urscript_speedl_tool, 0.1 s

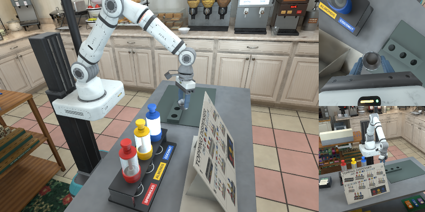R 87 516 825, -8 99 -8, -36 4 93, 52. Base. Camera 690, -3 54 84, 100 6 0

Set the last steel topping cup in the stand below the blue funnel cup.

speedl(in_tool([0.137, -0.190, -0.030, -0.11, -0.10, 0.48]), a=5)
rq_move(147)
set_base([0.000, 0.000, 0.00])
